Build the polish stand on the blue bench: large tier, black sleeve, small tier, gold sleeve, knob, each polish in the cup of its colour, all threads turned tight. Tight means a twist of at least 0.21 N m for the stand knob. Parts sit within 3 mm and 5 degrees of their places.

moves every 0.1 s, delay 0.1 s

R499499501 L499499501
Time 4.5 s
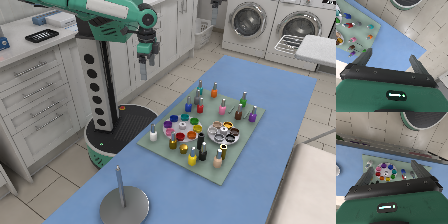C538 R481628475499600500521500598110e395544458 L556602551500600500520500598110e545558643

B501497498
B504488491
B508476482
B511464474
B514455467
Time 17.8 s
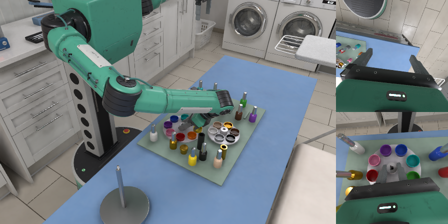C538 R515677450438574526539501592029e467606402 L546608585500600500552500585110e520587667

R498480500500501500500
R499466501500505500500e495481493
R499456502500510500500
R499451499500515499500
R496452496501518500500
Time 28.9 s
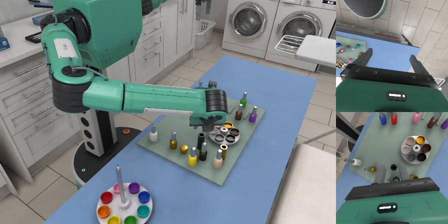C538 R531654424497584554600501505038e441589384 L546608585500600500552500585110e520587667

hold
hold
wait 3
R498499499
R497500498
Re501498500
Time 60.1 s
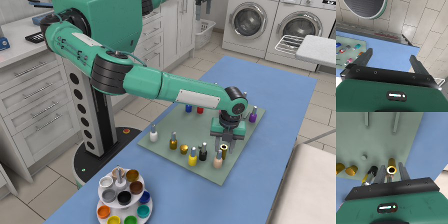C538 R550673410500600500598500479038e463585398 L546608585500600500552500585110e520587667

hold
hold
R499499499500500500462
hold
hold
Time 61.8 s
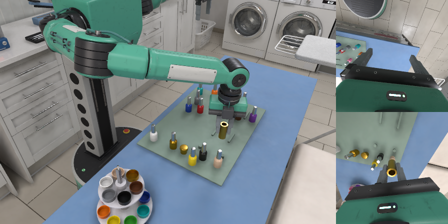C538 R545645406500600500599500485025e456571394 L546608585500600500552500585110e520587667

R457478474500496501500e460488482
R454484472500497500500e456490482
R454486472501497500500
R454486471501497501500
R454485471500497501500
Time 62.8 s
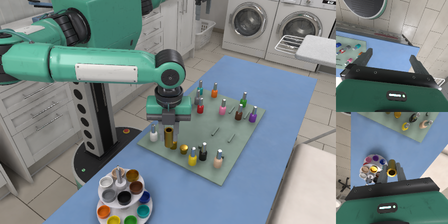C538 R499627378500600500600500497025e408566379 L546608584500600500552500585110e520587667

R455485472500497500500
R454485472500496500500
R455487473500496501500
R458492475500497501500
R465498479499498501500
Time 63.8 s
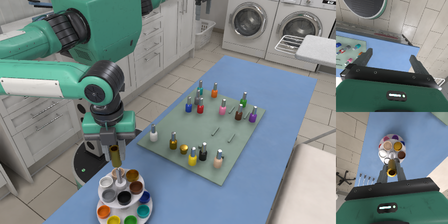C538 R468625358499600501600501506025e378574380 L546608584500600500552500585110e521587667

hold
hold
hold
R500499502
hold
hold
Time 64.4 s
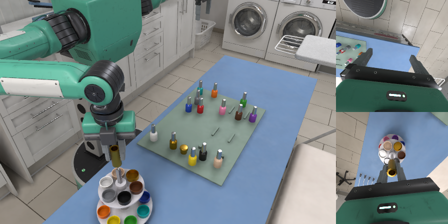C538 R468625358500600500600500505025e378574380 L546608584500600500552500585110e521587667

R499498501
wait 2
R500501501
R500503501
R499504501
R499504500
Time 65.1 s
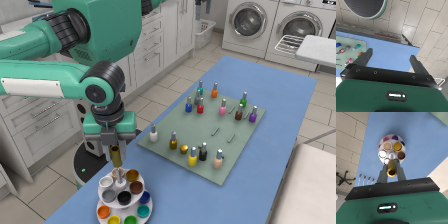C538 R468625359500600500600500505025e378574380 L546608584500600500552500585110e520587667

R499504500
R499504501
R499504501
R499504501
R499504500
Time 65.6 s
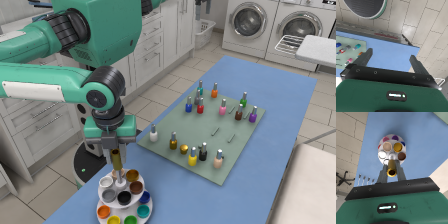C538 R468628359500600500600500505025e377575380 L546608584500600500552500585110e520587667

R499504500e502496500
R500504501e502496500
R500503501
R499502501
hold
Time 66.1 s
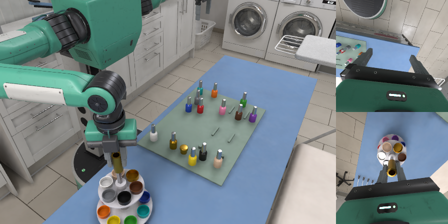C538 R468631359500600500600500506025e378574380 L546608584500600500552500585110e520587667

hold
R499509501
R499519501
R499524500
R499522500
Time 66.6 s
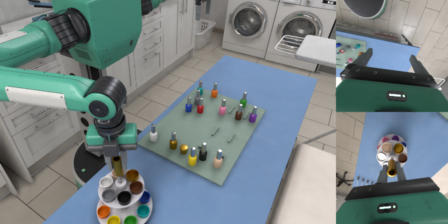C538 R468635359499600500600501505025e378576380 L546608584500600500552500585110e520587667

R500516501
R500510501
R500504501
hold
hold
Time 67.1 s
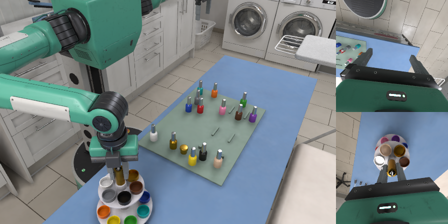C538 R468643359499600500600500505025e378577379 L546608584500600500552500585110e520587667

R499500500500500500514
hold
R499500501
hold
R499494501
R499485501
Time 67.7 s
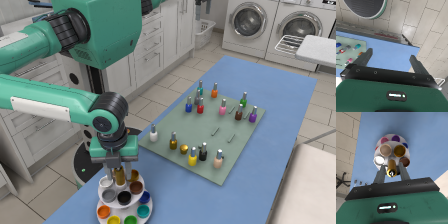C538 R468644359499600500600501505039e378578379 L546608584500600500552500585110e520587667

R500473501500500500506
R500460501
R504460507500496500500e504486501
R514472519500489500500e513486499
R523491530499485500500e521490497
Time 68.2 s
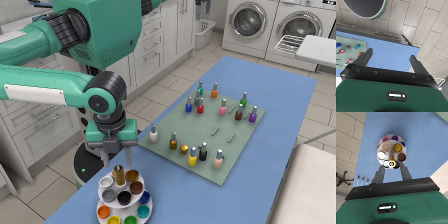C538 R469629359500600500600500507045e378574380 L546608584500600500552500585110e520587667

R529509537500485500500e525492497
R531519540500485500500
R531522540500485500500
R530522540500486500500
R530522540500486500500
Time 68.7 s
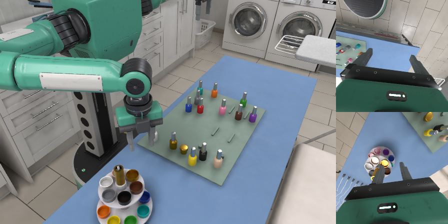C538 R484633378499600500594501534045e391570378 L546608584500600500552500585110e521587667

R531522541500486500500e541497500
R531522540501486499500e541499501
R531522540501486499500e543501503
R531523540500485499500e545503505
R530522538500486500500e545504507
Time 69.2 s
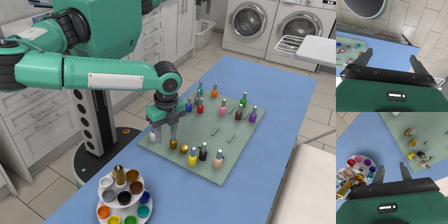C538 R501645399499600500582501557045e412570378 L546608585500600500552500585110e520587667

R528520536500487500500e544506509
R523516531500489499500e537506509
R516512523500492499500
R508506513
R503502505501498500500
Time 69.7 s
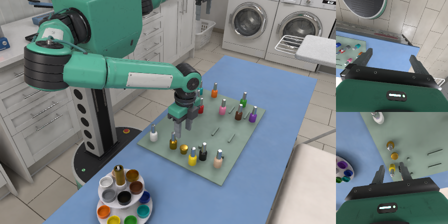C538 R514655416499600500568501573045e432572382 L546608585500600500552500585110e520587667

hold
hold
hold
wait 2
R498500499
hold
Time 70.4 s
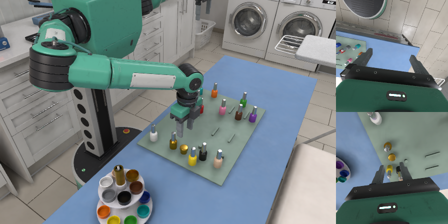C538 R515656417499600500567500574045e434572383 L546608585500600500552500585110e520587667

hold
hold
R499507499
R499516499
R499527500
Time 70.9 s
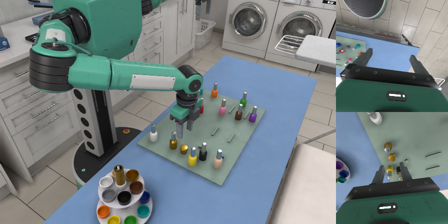C538 R515658417499600500567500574045e433573382 L546608585500600500552500585110e520587667

R499534500
R498536500500500499500
R498532499e508513502
R499525499e507509502
R499517500e507510502
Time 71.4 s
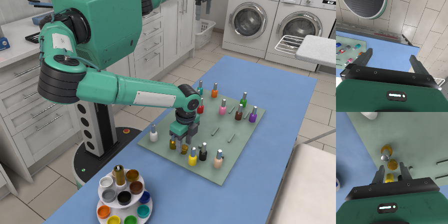C538 R515675416499600500567500574045e437581383 L546608585500600500552500585110e520587667

R499509501
R499502500
hold
R499498500500500500460
R499499500500500500460
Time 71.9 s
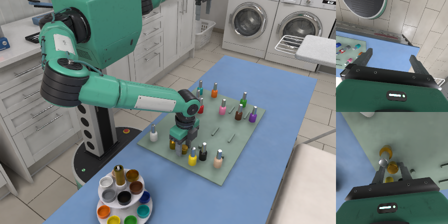C538 R515679417500600500567500574044e438583383 L546608585500600500552500585110e520586667

R499499500500500500465
hold
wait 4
R499490500
R497480498
R490470489
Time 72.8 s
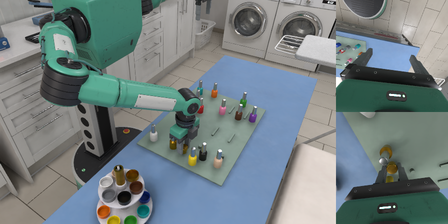C538 R515676416500600500567500574031e437583383 L546608585500600500552500585110e520586667

R481466478
R474464469
R470465465e459484492
R469466463
R470465464
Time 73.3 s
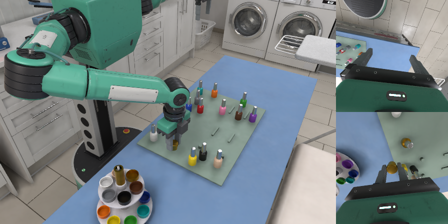C538 R504659403500600501567500574031e421575379 L546608585500600500552500585110e520587667

R470465464
R470466463
R470466463
R469466464
R470466465e469496503
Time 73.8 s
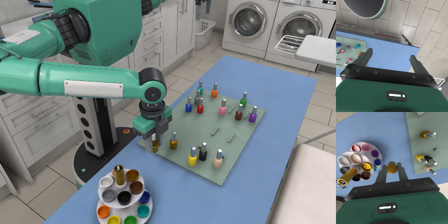C538 R488641384500600501567500574031e398572377 L546608584500600500552500585110e520587667

R471466464e471495504
R470466464
R470469464
R472479466
R476491471
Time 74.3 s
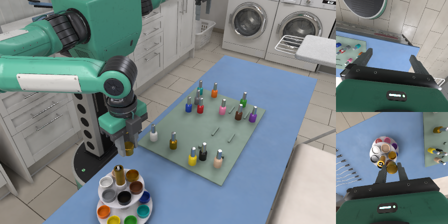C538 R473625365500600501567499574031e382572379 L546608584500600500552500585110e521587667

R485505482
R494513494
R499511500
R500504501
R500499501
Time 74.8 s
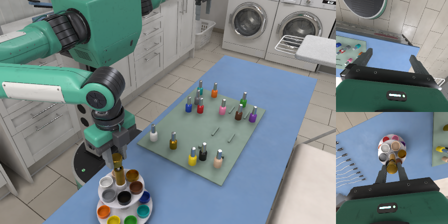C538 R468628358499600501567500574031e378575380 L546608584500600500552500585110e521587667

hold
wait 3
R500498502
hold
hold
hold
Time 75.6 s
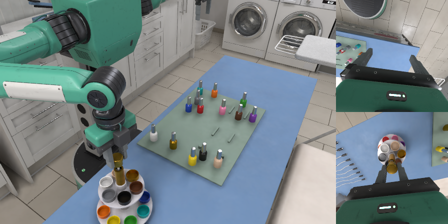C538 R468628359499600500567500574031e378575380 L546608584500600500552500585110e521587667

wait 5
R499500500
R499501500
R499503500
R499503501
R499503501
R499503501
